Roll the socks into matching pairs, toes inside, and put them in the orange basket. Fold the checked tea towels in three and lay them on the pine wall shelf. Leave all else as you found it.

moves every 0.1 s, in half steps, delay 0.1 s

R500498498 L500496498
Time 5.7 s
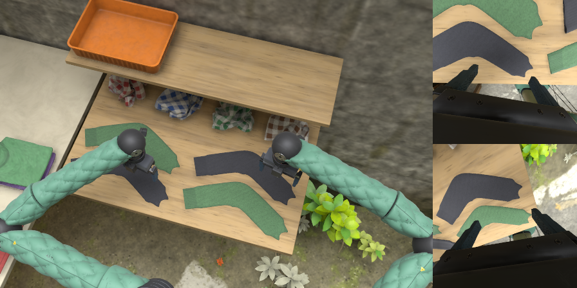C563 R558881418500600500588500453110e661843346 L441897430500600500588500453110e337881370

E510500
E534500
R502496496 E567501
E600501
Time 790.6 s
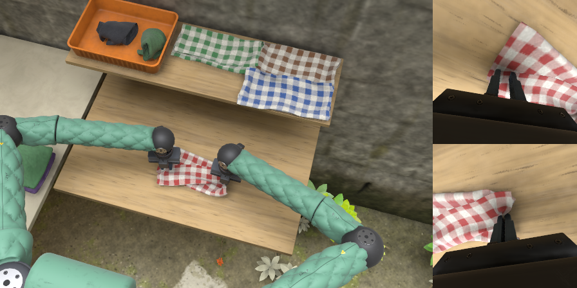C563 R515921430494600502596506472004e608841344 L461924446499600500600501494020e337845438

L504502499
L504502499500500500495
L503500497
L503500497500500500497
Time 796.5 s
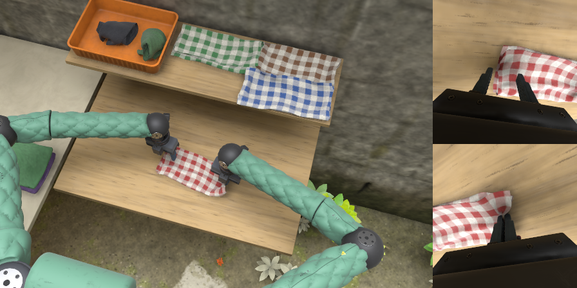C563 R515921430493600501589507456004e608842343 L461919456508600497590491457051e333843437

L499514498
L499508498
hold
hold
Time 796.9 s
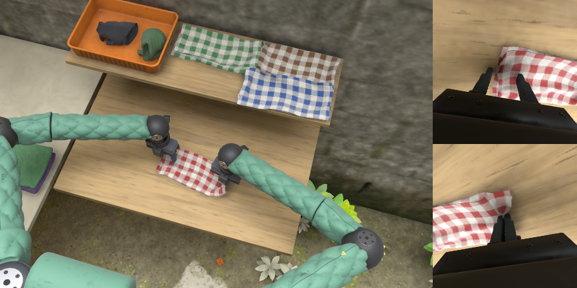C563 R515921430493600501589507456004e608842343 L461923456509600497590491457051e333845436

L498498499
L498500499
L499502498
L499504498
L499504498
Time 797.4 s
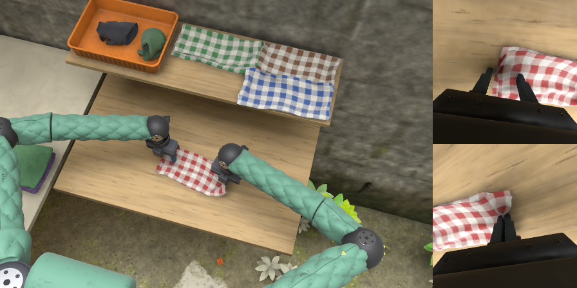C563 R515921430493600501589507456004e608842343 L461923456509600497590491457051e333845436

L499502498
L499502498
L499504498
L499504498500500500494
L503502497
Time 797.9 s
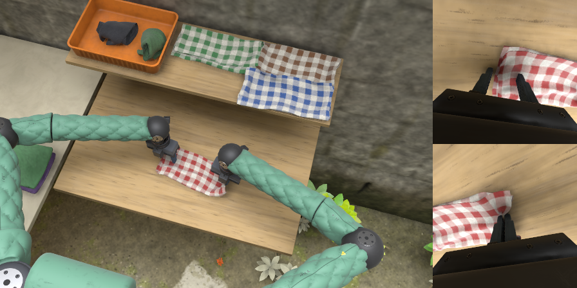C563 R515921430493600502589507456004e608842343 L461924456509600497590491457051e334845436

L505502496499500498488
L507502496
L506502494499500498490
L510502493499500498490
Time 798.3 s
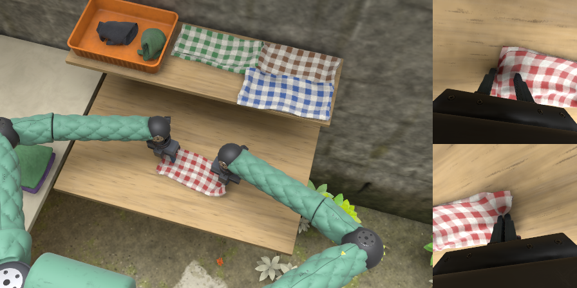C563 R515921430493600501589507456004e608842343 L462924456508600497590491457030e334846437

L508500493499500498494
L510500493
L508500493501500498490
L509500495
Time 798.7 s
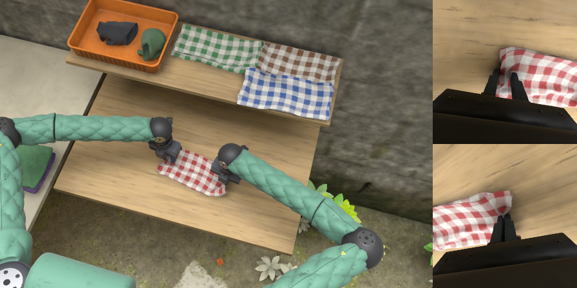C563 R515921430493600501589507456004e608842343 L463924455508600497590491457026e336846437

L507500496499500498490
L507500496499500498490
L505502496500498500496
L505502494
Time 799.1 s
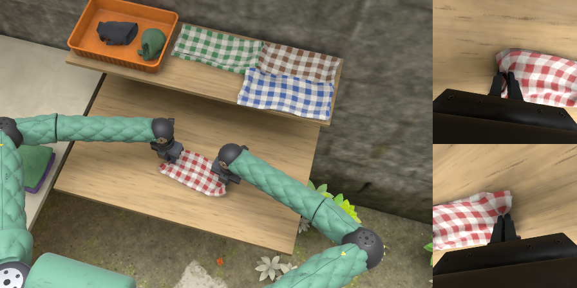C563 R515921430493600501589507455004e608842343 L465924454509600497590491457012e337846437

L505500494500500500494
L505502494500500500495
L505502496500500500495
L503502497500500500495
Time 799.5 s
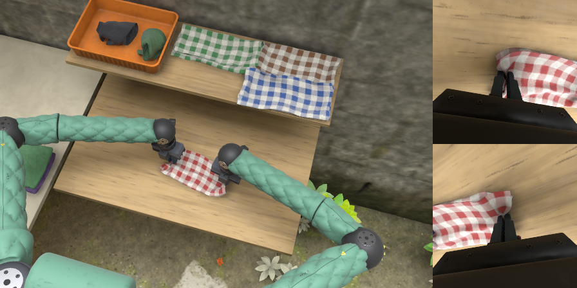C563 R515921430493600501589507456004e608842343 L467924453509600497590491458008e338847438

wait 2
L499498498
R499496498 L499496498
R499494498502500499500 L498490499
R498490499 L496482499
R497486497 L496476499
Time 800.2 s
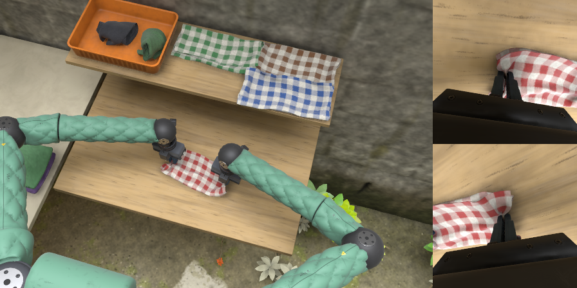C563 R515921430493600502589507456004e608842343 L467924453509600497590491458008e339847438

R499482496500498500500 L494472500501500502500
R503474497 L494468500
R503468497500498500500e499488504 L494466502
R503470497e499488504 L494468502501500502500
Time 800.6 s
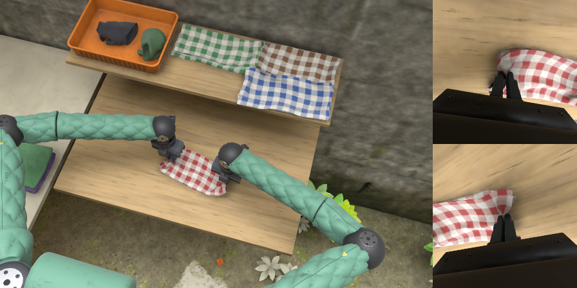C563 R516918430493600502590507456004e609841342 L466918454508600497590492458008e338844438

R501476498e499492504 L496474499
L498484499
hold
R500496500
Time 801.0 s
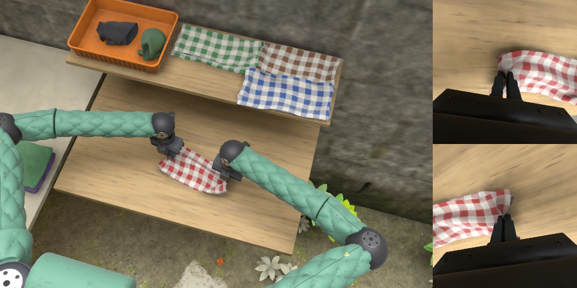C563 R516913430493600502590507457004e610838341 L466914454507600498590493457008e337842438

hold
hold
hold
R497482497500498500500 L496482493
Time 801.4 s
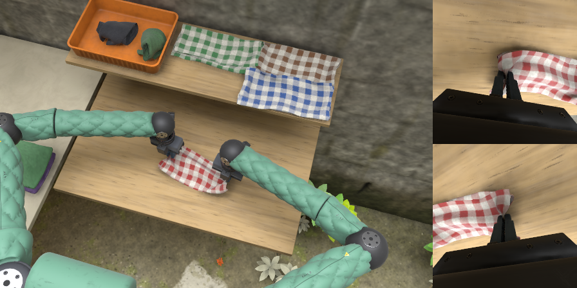C563 R516913430493600502590507457004e610838341 L466913454507600498590493457008e337842438

R496464495500496500500 L493462490500498500500
R496440493502494499500 L489440485500494500500e494472502
R495426491502492499500 L487426479500492500500
R495418489500492500500 L489416478500494500500
